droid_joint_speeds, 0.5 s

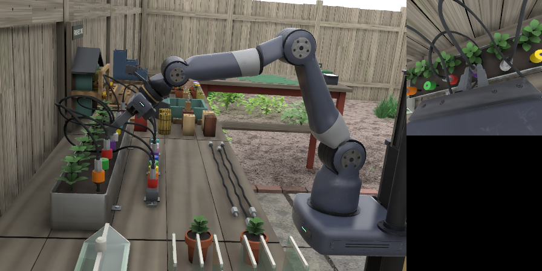R joints -7 37 62 -6 36 12, 736 66 161, 70 2 -71, -1 -100 -3, 15. Torso joints 388. Base. Camera 626 1259 472, -11 -96 -26, -99 9 7

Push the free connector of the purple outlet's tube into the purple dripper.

[-0.01, 0.02, 0.04, -0.03, -0.05, 0.02, 1.00, 0.000, 0.000, 0.000, 0.000]
